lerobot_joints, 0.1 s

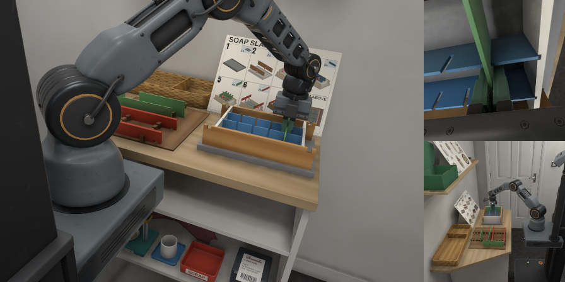R joints 37 45 77 0 57 -38, 500 -331 76, 0 0 -100, 2 -100 0, 3. Torso joints 505. Base. Camera -315 -343 415, 86 24 -46, 32 -94 11
{"j1.pos": 36.9, "j2.pos": 45.2, "j3.pos": 77.3, "j4.pos": -0.1, "j5.pos": 57.5, "j6.pos": -37.9, "grip.pos": 4, "t1.pos": 505.0, "forward.pos": 0.0, "left.pos": 0.0, "turn_left.pos": 0.0}

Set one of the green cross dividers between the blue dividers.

{"j1.pos": 36.9, "j2.pos": 45.7, "j3.pos": 77.4, "j4.pos": -0.1, "j5.pos": 56.9, "j6.pos": -37.9, "grip.pos": 0, "t1.pos": 505.0, "forward.pos": 0.0, "left.pos": 0.0, "turn_left.pos": 0.0}
